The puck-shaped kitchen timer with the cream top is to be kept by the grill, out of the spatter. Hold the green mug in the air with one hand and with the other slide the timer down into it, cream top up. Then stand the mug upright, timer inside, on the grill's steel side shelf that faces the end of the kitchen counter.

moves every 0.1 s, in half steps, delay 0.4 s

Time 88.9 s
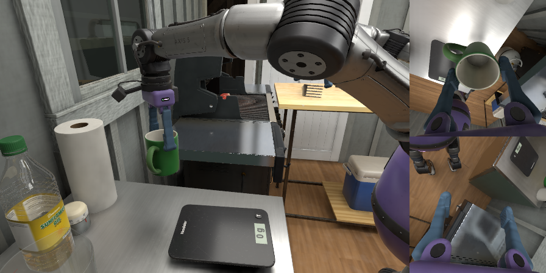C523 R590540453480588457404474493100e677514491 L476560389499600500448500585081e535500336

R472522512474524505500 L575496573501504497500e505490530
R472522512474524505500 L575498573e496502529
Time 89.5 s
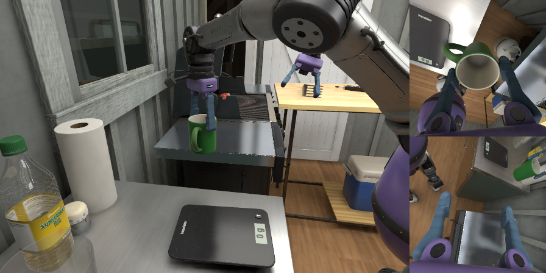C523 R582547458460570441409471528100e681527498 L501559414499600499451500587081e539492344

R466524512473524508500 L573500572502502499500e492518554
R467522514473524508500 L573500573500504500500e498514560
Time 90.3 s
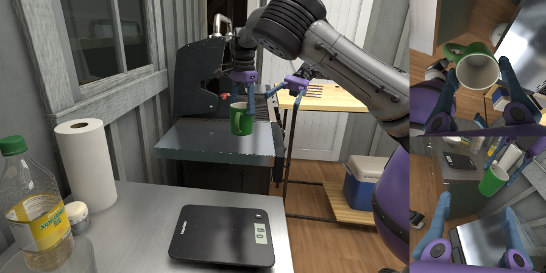C523 R567558463431539439429483569100e684547500 L534559447499600499456500590081e537496366

R481514507484516504500 L510498511e491524512
R489508504490510502500 Le497508503
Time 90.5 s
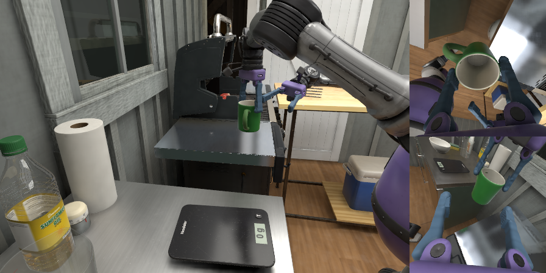C523 R564561465425531442436489576100e685552500 L541560455499600500457500590081e539497373

hold
R500502500
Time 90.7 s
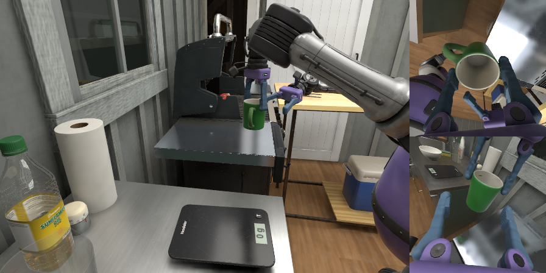C523 R560563466420524445443495582100e684557499 L545560459499600500457500590081e538502379

hold
hold
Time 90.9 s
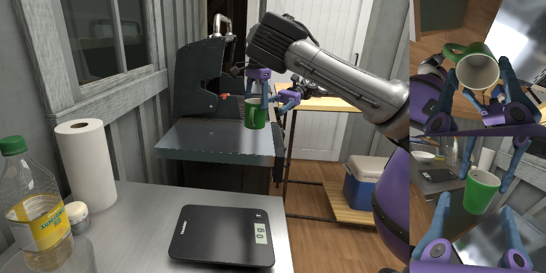C523 R558564467417520449447499585100e684560498 L546560460499600500457500590081e537505380

R492502495
R481504490
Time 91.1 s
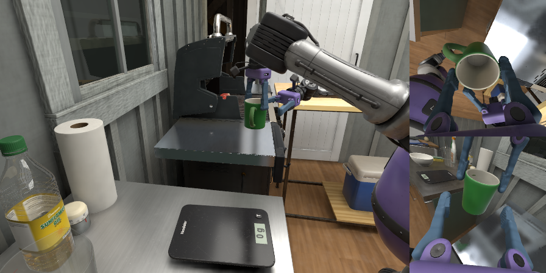C523 R558564467416519449448500586100e684560498 L546560460499600500457500590081e537505380

R470508481
R462510478498500501500
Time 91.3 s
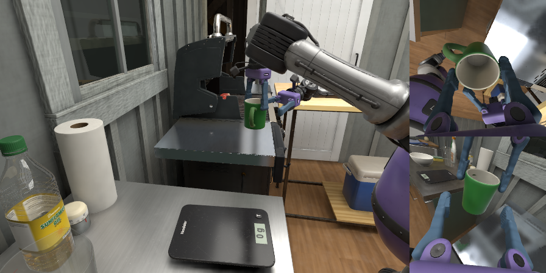C523 R558565467416519449448500586100e684560498 L546560460499600500457500590081e536505380

R459510474
R460510476
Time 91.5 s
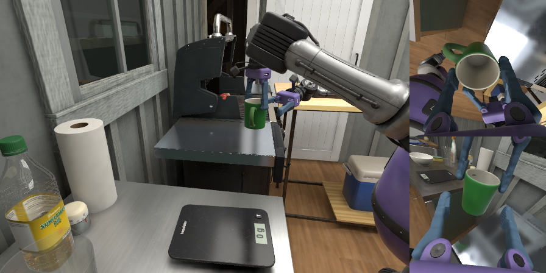C523 R557565466416519449448500586100e683560497 L546560460499600500457500590081e536505380

R467508480
R478504487
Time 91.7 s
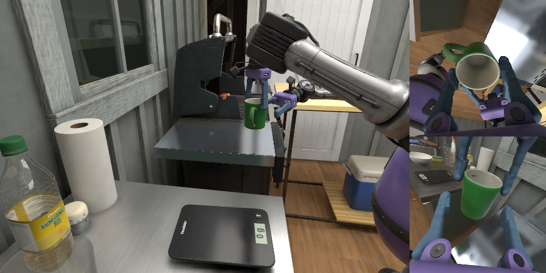C523 R553566464416519449448500585100e680561496 L546560460499600500457500590081e537505380

R489502493
hold
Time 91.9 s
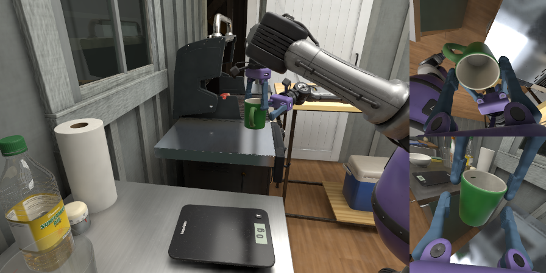C523 R548567461416519449448501585100e676562493 L546560460499600500457500590081e537505380

hold
R502500499500500500460
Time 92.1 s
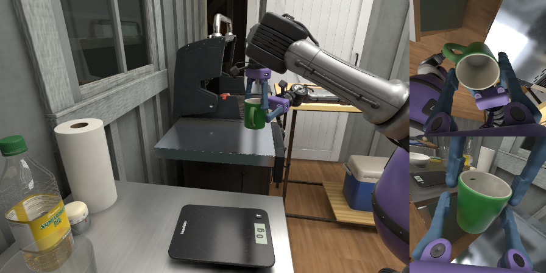C523 R545568459416519449448501585100e672562491 L546560460499600500457500590081e537505380

R502498499500500500460
R500498500500500500460
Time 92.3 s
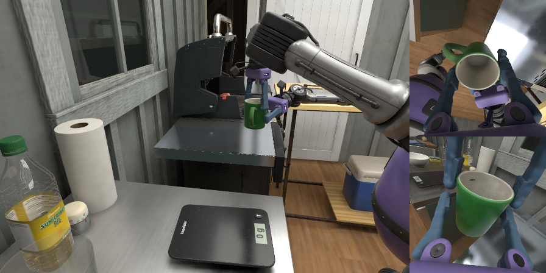C523 R544568459416519449448501585100e670562490 L546560460499600500457500590081e537505380

R500500500501500502460
R500500500500500500490
R502500499500500500490
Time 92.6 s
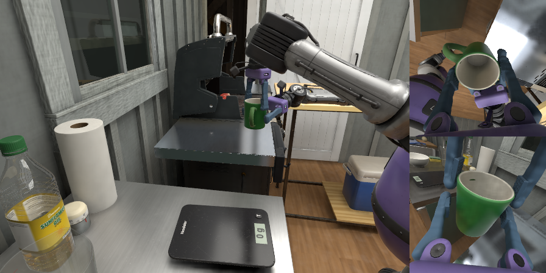C523 R544568458416519449448501585100e670562490 L546560460499600500457500590081e537505380

R502500499500500500490
hold
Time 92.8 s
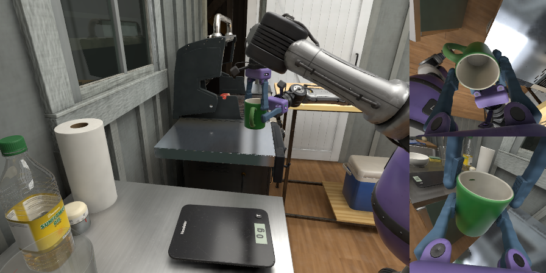C523 R544568459416519449448501585077e670562490 L546560460499600500457500590081e537505380

L500498500
hold
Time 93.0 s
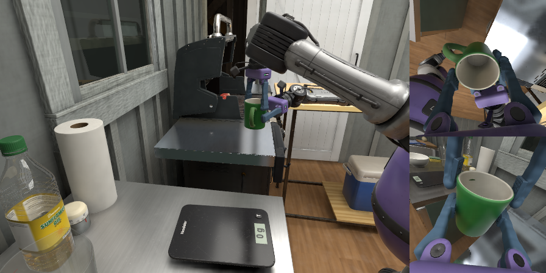C523 R544568459416519449448501585077e670562490 L546560460499600500457500590081e537505380

hold
hold
hold
L500500500500500500513
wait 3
L502494499
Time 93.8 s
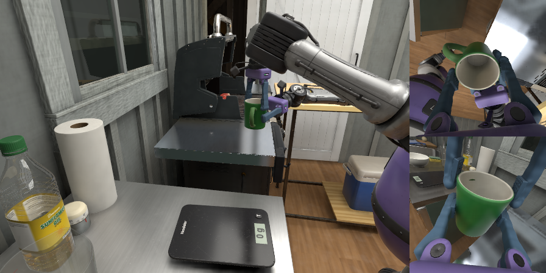C523 R544568459416519449448501585077e671562490 L546560460500600500457500590081e537505380

L502480499500502500500e501500502
L497460497e501496497
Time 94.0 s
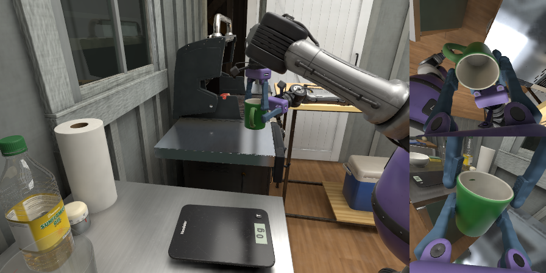C523 R544569458416519449448501585077e671562490 L546560460500600500457500590091e536505380

L487440488499502503500e505484492
L469446469499506509500e499482473
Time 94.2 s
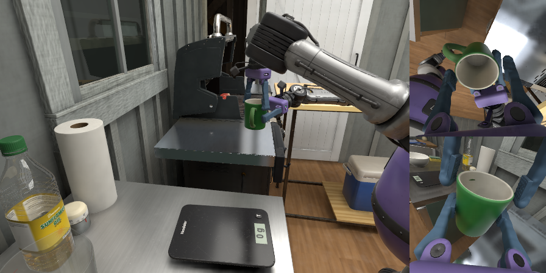C523 R544568458416519449448501585077e671562490 L546560460500600500457500590094e536505380

L446478445499512515500e482496445
L427508428500516517500
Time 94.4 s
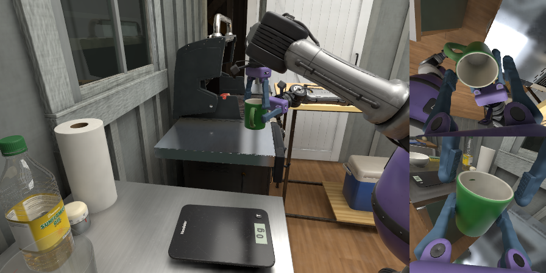C523 R544568459416519449448501585077e671562490 L546558460500600500458500591094e537505380

R497500499 L423518424500516519500
L426518425499514520500
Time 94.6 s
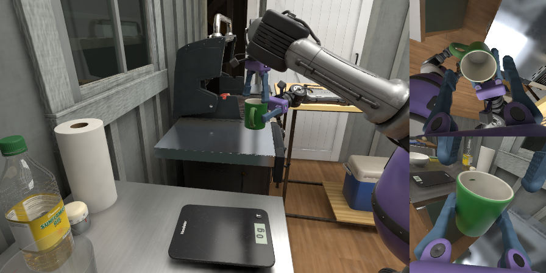C523 R544568459416519449448501585077e671562490 L545551459499600500458500591094e537503379

L428518426499514520500e487508424
L427520427499516520500
